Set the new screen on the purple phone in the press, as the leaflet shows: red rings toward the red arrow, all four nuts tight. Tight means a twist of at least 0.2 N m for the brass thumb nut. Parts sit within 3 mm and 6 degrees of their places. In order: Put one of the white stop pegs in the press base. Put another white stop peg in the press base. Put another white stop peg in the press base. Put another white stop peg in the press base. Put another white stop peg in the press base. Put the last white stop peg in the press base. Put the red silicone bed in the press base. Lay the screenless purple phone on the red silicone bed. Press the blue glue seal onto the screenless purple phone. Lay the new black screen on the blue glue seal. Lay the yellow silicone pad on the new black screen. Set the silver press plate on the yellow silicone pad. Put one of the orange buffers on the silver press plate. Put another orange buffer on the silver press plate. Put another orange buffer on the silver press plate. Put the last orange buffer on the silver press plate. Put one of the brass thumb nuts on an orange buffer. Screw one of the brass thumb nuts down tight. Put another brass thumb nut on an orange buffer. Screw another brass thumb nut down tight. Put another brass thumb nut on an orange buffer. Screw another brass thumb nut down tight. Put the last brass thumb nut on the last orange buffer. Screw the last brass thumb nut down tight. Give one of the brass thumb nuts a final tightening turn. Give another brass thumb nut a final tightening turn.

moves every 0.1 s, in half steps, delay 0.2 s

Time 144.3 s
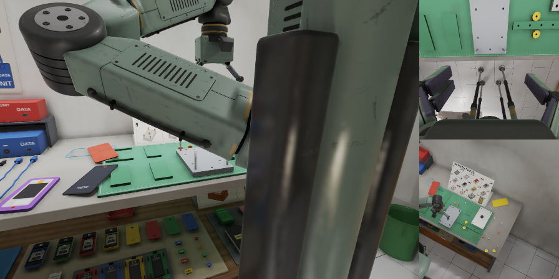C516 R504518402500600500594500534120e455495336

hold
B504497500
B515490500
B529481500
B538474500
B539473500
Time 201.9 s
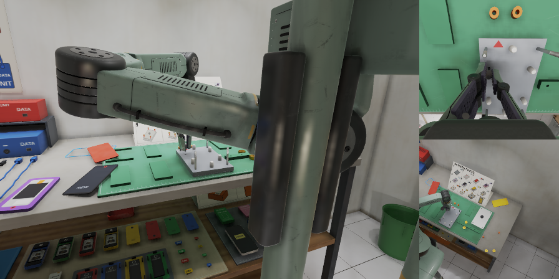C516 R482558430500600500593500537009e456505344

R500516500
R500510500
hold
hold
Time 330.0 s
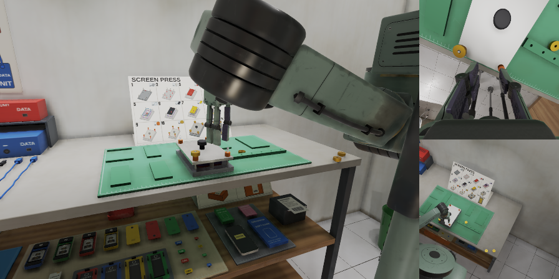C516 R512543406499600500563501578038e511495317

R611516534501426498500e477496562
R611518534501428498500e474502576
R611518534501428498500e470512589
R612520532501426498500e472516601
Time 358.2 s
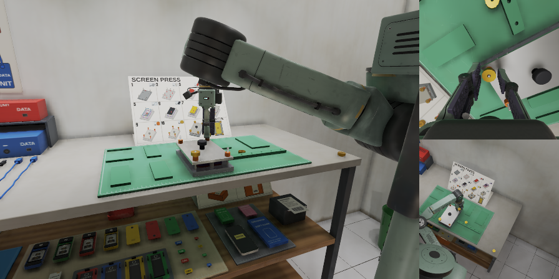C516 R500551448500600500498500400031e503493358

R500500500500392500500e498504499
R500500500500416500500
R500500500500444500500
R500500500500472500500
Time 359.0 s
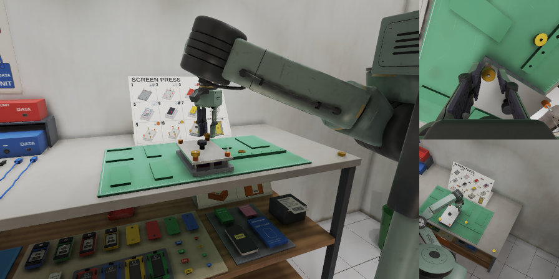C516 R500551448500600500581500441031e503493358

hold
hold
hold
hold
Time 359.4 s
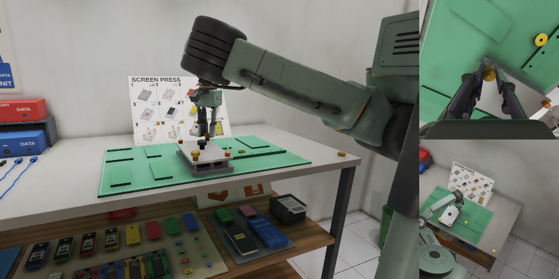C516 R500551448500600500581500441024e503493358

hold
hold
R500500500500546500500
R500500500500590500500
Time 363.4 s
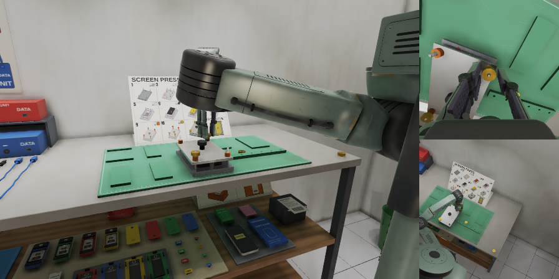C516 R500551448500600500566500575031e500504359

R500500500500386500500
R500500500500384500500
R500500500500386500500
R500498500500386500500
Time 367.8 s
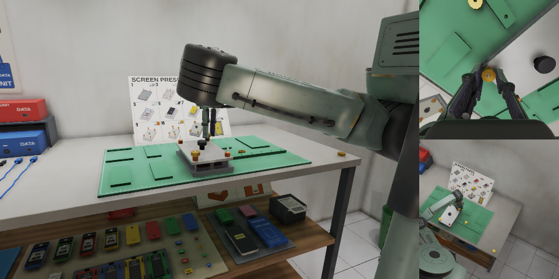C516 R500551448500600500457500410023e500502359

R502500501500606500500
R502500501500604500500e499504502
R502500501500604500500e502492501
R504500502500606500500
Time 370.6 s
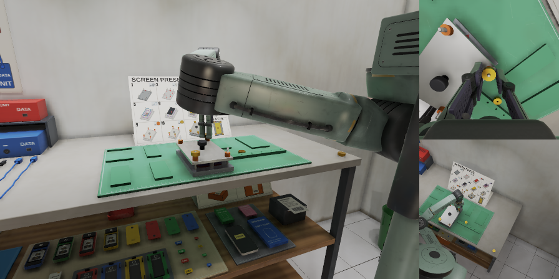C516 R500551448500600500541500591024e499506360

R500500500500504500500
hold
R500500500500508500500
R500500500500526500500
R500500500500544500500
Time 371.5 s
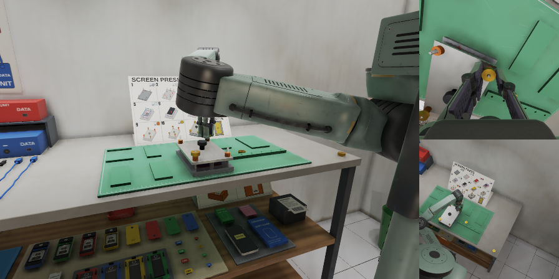C516 R500551449500600500573500568024e499507360

hold
hold
R501500498498500499514
R501500498498500499511
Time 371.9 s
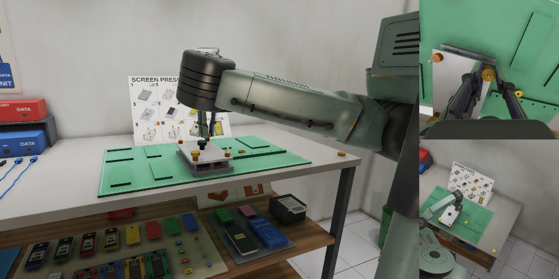C516 R500551449500600500579500561023e500504359

hold
hold
hold
hold
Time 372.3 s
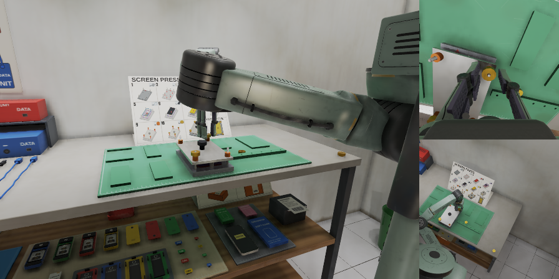C516 R500551448500600500579500561034e500504359

R500478500
R508458501500494500504
R543458500500474500500
R580474500499452502500
R605492502500438500500
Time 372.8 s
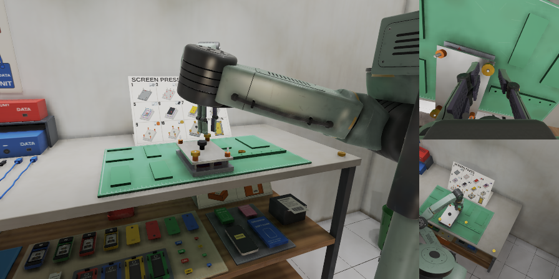C516 R501546448500600500577500563036e500502360

R612506500500432500500
R612514500500430500500
R612516500500430500500
R617516500501430498500e508488533
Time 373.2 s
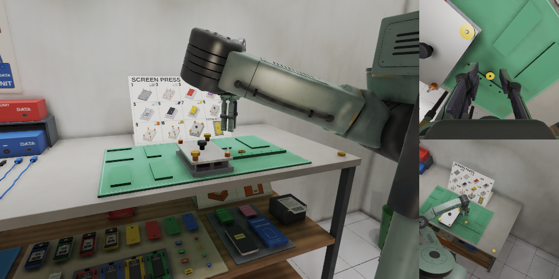C516 R522545448499600500543501590038e502496361

R615516499501430498500e505500541
R616516502501430498500e504512553
R612516500501432498500e509504558
R615516499501430498500e511510565
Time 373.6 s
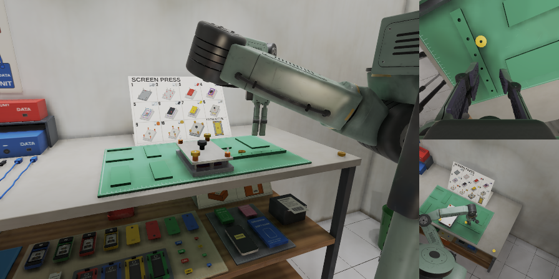C516 R546548448499600500494500600038e504492367

R615514499501430498500e519500570
R612516500499430497500e523508576
R614514501499430497500e533500583
R612516500501430498500e536510586
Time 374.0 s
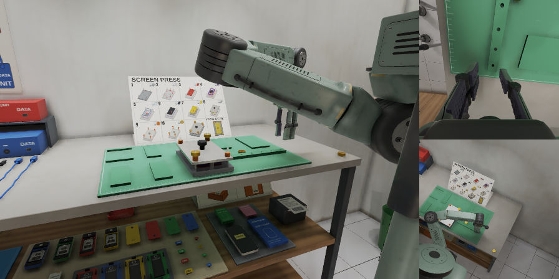C516 R570551448499600500447500585038e507493381

R610514501500432500500e543502584
R612516500501432498500e549510587
R610514501501432498500e559504584
R612514500501430498500e564514586
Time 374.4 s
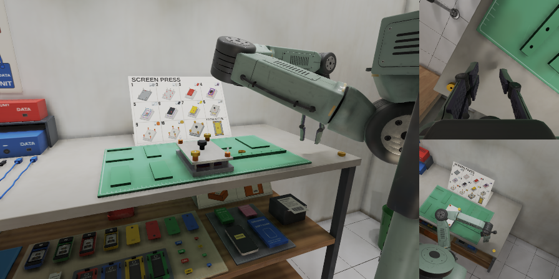C516 R593555448500600499413500549038e515494399

R603514501500436500500e568508577
R584512500500448500500
R558506502501462498500
R528502500501480498500
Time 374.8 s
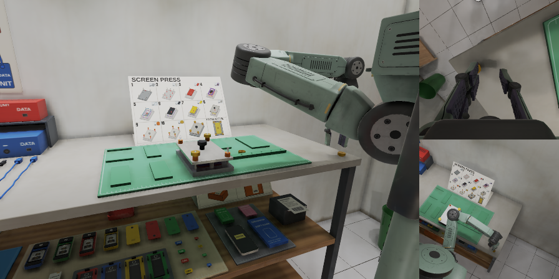C516 R616558448500600499400500504038e529495417

hold
hold
hold
R499518502
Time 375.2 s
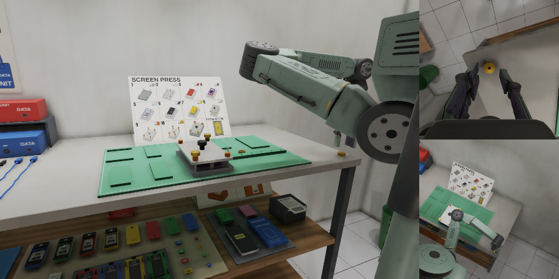C516 R621558448500600500400500492038e535493421

R499536502
R500542500
R498534499
R498522499
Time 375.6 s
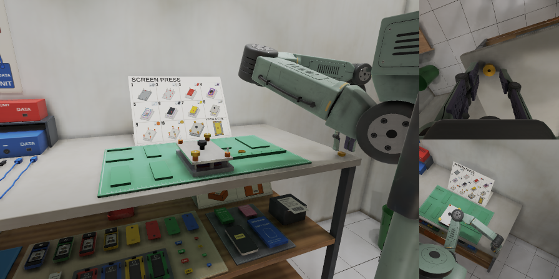C516 R621563448500600499400500492038e535495422

hold
hold
R500500500500502500478
hold
hold
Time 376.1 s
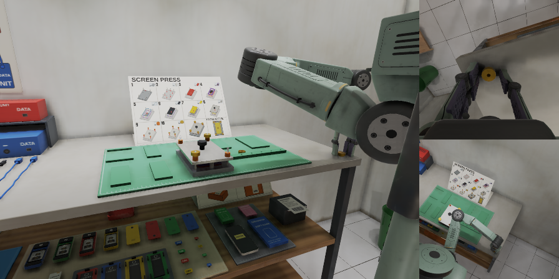C516 R621567448500600500400500492038e534497422

hold
hold
hold
hold
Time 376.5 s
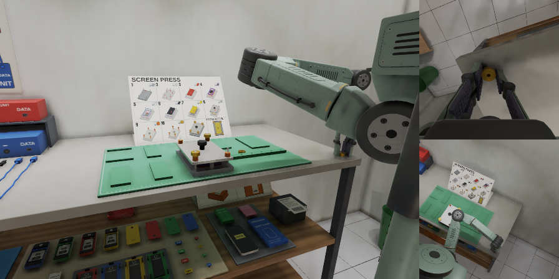C516 R621567448500600500400500493024e535497422

hold
R500500500500500500490
hold
hold
hold
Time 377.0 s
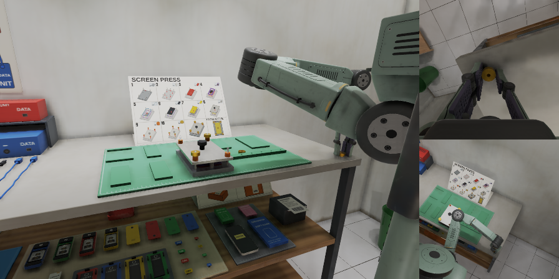C516 R621567448500600500400500493023e535497422

hold
R489482495500490500500
R470466488500478500500
R438462477500458500500e447496450
R411470468500440500500e426514431
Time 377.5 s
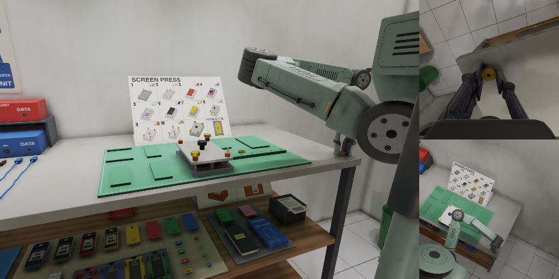C516 R620566448500600500400500490023e534496422

R395474462500426500500e417504406
R394476459499426502500e427486393
R392474458499424502500
R395476462497426501500
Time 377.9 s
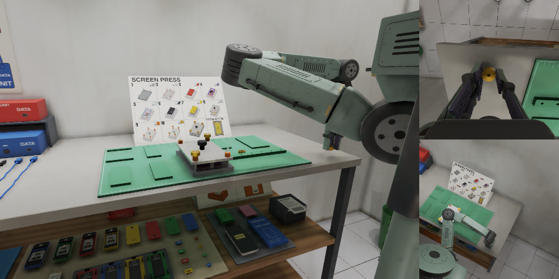C516 R604559442501600501412501453023e520496407

R393476461497424501500e454488374
R393474461497424501500e456516381
R391474460500424500500e463524377
R391474460500426500500e479510375
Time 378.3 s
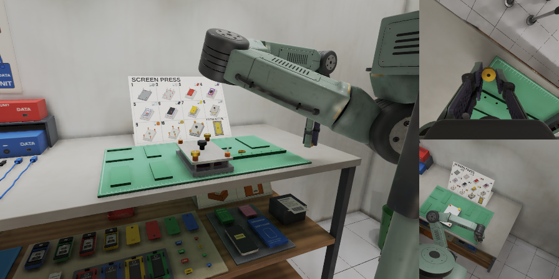C516 R582554434500600501449501414023e507492381

R392474458497424501500e495494375
R394474459497424501500e507488382
R393474461499424502500e515488389
R391474460499426502500
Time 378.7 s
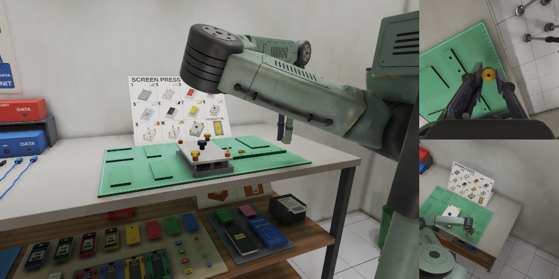C516 R559548425501600501501501400023e502495355

R391474460499426502500
R393474461499424502500
R395476462500426500500
R398480463500430500500
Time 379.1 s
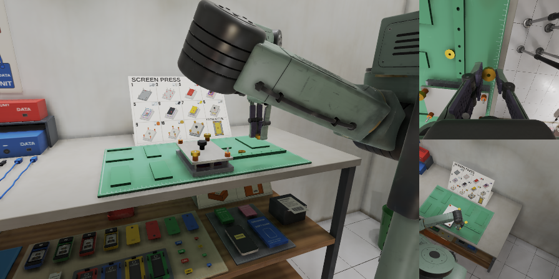C516 R536543417500600501553501415023e506493332

R429498473499450502500e515496467
R464514488499474502500e503506486
R486516497
hold
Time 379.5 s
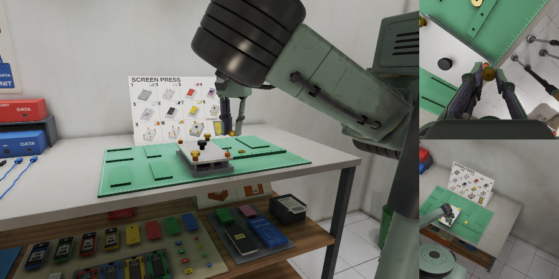C516 R517539410500600501586500449023e511491320

R500500500500500500500
hold
R499502502
R499516502
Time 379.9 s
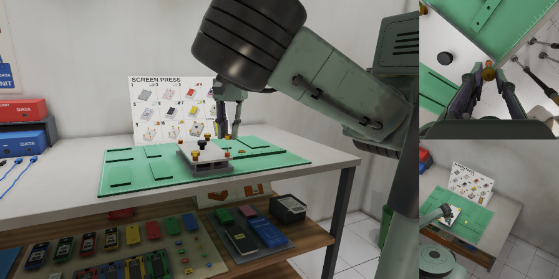C516 R515541409500600500588500453023e511491319

R500532500
R502536501
R502528501
R500522500
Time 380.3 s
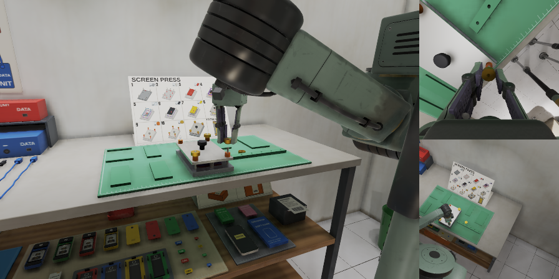C516 R515546409500600500588500453023e511493319

R500520500
R500512500
R500504500
hold
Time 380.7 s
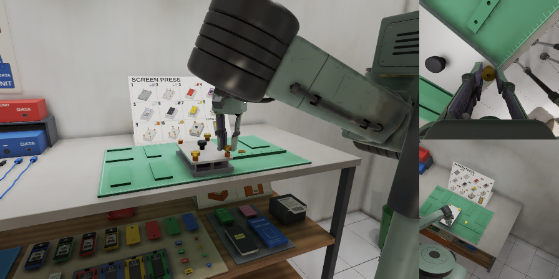C516 R515550409500600500588500453023e510495319

hold
R500502500500544500500
R500502500500588500500
R500502500500608500500
R500502500500610500500e482550508
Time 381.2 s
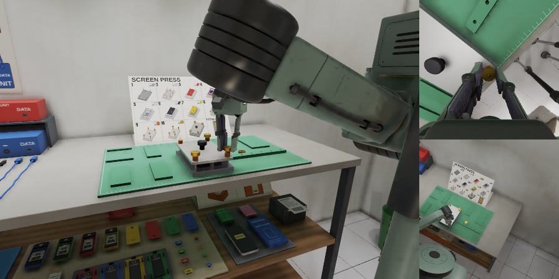C516 R515550409500600500583500444023e510496319

R502502501500610500500e490530504
R502502501500612500500e496512498
R502502501500612500500e497508501
R502502501500612500500e500500500
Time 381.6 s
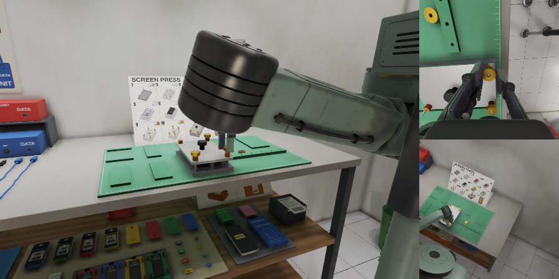C516 R515550409500600500520500402023e507504320

R502502501501608498500e500500500
R502502501501608498500e503492499
R502502501500610500500
R503502499500612500500e501498503
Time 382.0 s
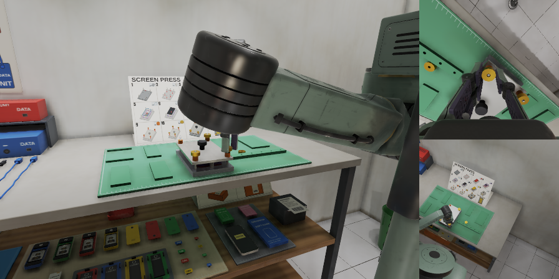C516 R515550409500600500445500417023e506504320

R503502499498610499500e499502502
R503502499498608499500e501496498
R503500499498608499500e499498502
R503502499500610500500e499504504
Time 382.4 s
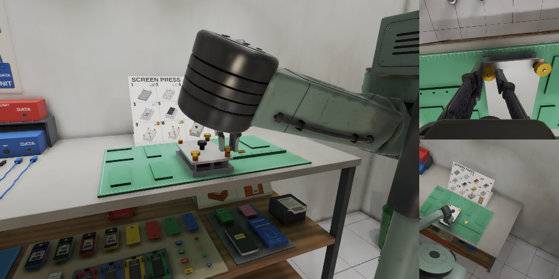C516 R515550409500600500402500482023e506504321

R503502499498608499500e500498500
R503502499498608499500e500498500
R501502498498608499500e503492499
R501500498498610499500
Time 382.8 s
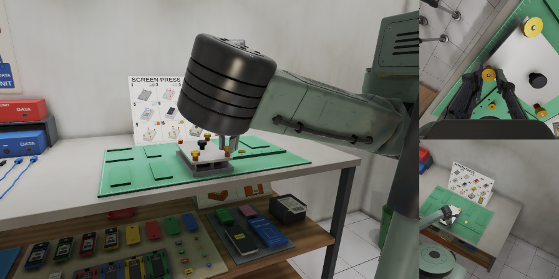C516 R515550410500600500417500556023e506504321

R501502498498608499500e501496498
R501502498498610499500e499498502
R501502498500610500500e503494499
R501502498500610500500e501502498
